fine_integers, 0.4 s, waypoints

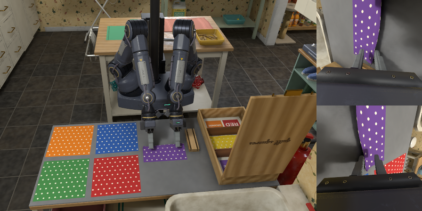R 540 -69 25, 57 1 -82, 82 0 57, 26. L 540 55 25, 57 0 -82, -82 0 -57, 26. Base. Camera 1397 -143 946, -78 10 -62, 11 99 2
54044,-6905,2538,18720,18782,5949,2562,53989,5547,2456,-18771,18720,-5872,2565,0,0,0

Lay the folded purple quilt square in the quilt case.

52897,-6844,3892,20020,20081,4068,2563,52830,5432,3844,-20076,20004,-4079,2565,0,-8,-2
